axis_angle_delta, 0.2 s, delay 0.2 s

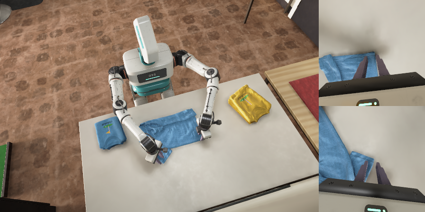R 671 -94 46, 14 18 -97, 79 -61 1, 32. L 594 208 43, 0 0 -100, 100 1 0, 32. Base. Camera 1013 -99 1344, -49 7 -87, 26 96 -7

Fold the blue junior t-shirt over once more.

right position: -0.1 0.1 -0.8; rotation: -0.46 -0.81 0.37 0.1
left position: 0.1 0.0 -0.9; rotation: 0.18 -0.84 0.51 0.1
base: 0.0 0.0 0.0
